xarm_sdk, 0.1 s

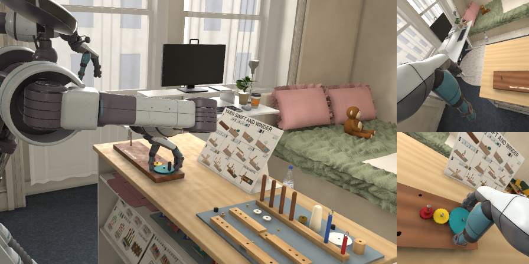R 637 133 46, 1 0 -100, 96 -29 0, 90, tips 21 3 153, 34 113 155, 9 114 154. L 453 576 382, 0 0 -100, -82 -57 0, 119, tips 21 14 152, 30 -130 154, 6 -130 154. Base. Camera -233 -1396 755, 54 79 -29, 84 -54 7
right.set_servo_cartesian([637.2, 133.0, 46.2, 179.8, -0.3, 73.0])
right.set_gripper_position(641)
right.move_thumb(20.6, 3.0, 153.0)
right.move_index(34.2, 112.5, 154.7)
right.move_middle(8.9, 113.9, 154.0)
left.set_servo_cartesian([453.5, 576.0, 382.1, 179.9, -0.1, -55.4])
left.set_gripper_position(850)
left.move_thumb(21.5, 13.7, 151.9)
left.move_index(29.9, -129.7, 153.6)
left.move_middle(5.8, -130.2, 154.5)
base.move(0.0, 0.0, 0.0)

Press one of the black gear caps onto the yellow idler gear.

right.set_servo_cartesian([637.2, 133.0, 48.2, 179.8, -0.3, 73.0])
right.set_gripper_position(652)
right.move_thumb(21.5, 1.4, 153.0)
right.move_index(33.7, 114.4, 154.7)
right.move_middle(8.9, 115.2, 154.0)
base.move(0.0, -0.1, 0.0)
